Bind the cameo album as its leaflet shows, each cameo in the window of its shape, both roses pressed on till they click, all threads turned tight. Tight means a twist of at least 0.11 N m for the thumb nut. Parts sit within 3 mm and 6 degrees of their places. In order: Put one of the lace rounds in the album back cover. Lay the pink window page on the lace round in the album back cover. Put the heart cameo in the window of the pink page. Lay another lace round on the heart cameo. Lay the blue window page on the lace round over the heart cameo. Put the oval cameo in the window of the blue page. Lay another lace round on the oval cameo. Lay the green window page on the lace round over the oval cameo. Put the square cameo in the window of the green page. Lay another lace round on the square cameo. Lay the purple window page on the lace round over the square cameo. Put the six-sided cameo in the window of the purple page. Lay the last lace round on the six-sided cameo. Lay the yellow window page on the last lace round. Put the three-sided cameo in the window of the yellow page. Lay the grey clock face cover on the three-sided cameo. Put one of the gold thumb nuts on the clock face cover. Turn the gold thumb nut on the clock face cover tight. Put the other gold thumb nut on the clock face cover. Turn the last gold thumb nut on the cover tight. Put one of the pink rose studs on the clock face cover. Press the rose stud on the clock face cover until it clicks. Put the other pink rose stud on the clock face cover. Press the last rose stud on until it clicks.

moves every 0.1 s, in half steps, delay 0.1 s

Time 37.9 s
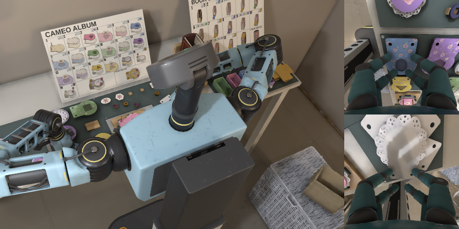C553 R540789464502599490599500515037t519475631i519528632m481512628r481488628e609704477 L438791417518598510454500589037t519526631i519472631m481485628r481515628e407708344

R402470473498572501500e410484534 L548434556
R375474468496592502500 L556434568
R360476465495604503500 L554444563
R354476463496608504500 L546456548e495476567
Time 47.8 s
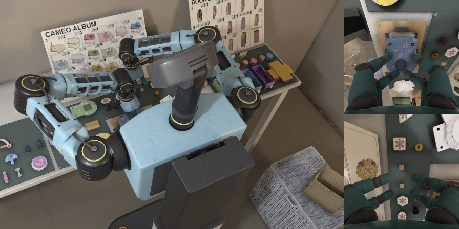C553 R496785499520597510546500411031t519477609i519524609m481523609r481477609e556704481 L494780455519598509454501589037t519526631i519472631m481488627r481512627e423703409

L501506497
L501516497
L501526497
L502534499
L502532499
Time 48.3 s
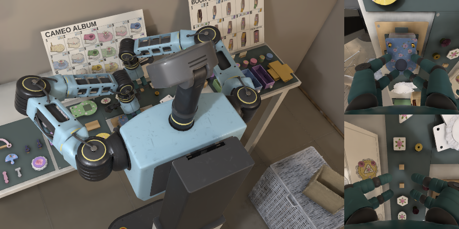C553 R496785499520597510546500411031t519477609i519524609m481523609r481477609e556704481 L494783455519598509455501589037t519526631i519472631m481488627r481512627e423704410

L501528497
hold
L501508497
hold
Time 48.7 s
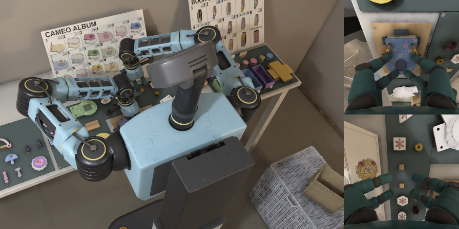C553 R496785499520597510546500411031t519477609i519524609m481523609r481477609e556704481 L494788455519598509455501589037t519526631i519472631m481488627r481512627e424707410

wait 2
Li500517495
L502498499501500502500t500494499i500512497m500496502r500505502
Lt500501500i500503499m500487503r500513503
Lt500505500i500496499m500481503r500519503
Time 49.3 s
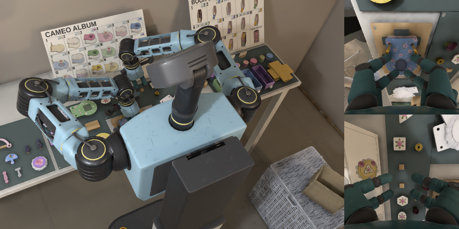C553 R496785499520597510546500411031t519477609i519524609m481523609r481477609e556704481 L494788455519598509454500589037t519526631i519472631m481486628r481514628e424707410

Lt500506500i500495500m500484502r500516502
L499496498
L499484498
L497470499
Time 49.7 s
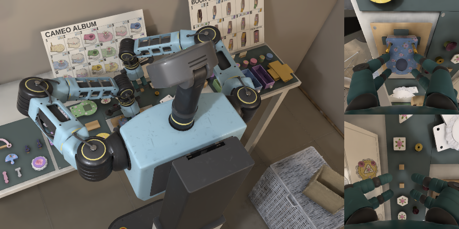C553 R496785499520597510546500411031t519477609i519524609m481523609r481477609e556704481 L494787455519598509454500589047t519532631i519469631m481469631r481531631e424707411

L487450502
L472436507
L440442514e468466462
R498500496 L413458523
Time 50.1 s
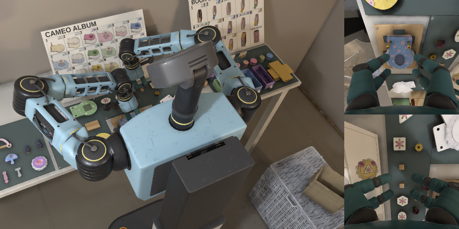C553 R496785499520597510546500411031t519477609i519524609m481523609r481477609e556704481 L491779456519598510454500589048t519532631i519468631m481468631r481532631e422704409

R488502490 L390478530
R474504484 L382492532
R454508474 L377498535
R436510465 L376500533
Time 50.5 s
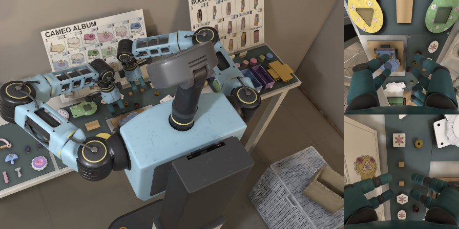C553 R494786498520597510546500411031t519477609i519524609m481523609r481477609e554705481 L474776461519598509455500589048t519532631i519468631m481468631r481532631e416701400

R419514453 L377500532
R407516448 L381502530
R410516449 L394510528
R419514453 L411520524501498502500
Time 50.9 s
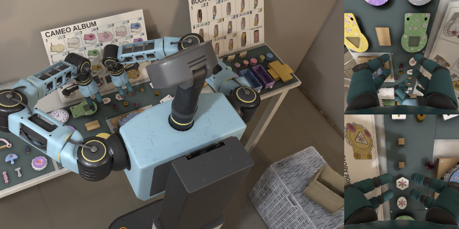C553 R480789491520597510546499411031t519477609i519524609m481523609r481477609e543709475 L453776466519598509455501589048t519532631i519468631m481468631r481532631e412703394

R437512462 L444528517
R455508473 L472532507
R477504485 L492522502
L500512500
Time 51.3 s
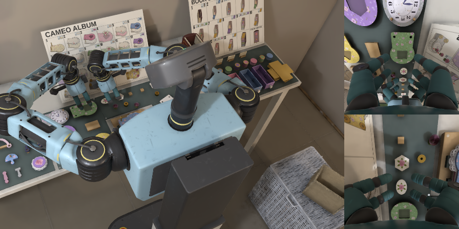C553 R469791485520597510546499411031t519477609i519524609m481523609r481477609e531713466 L443781469519598509454501589048t519532631i519468631m481468631r481532631e412705393

hold
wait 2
R502498499
hold
L504498500
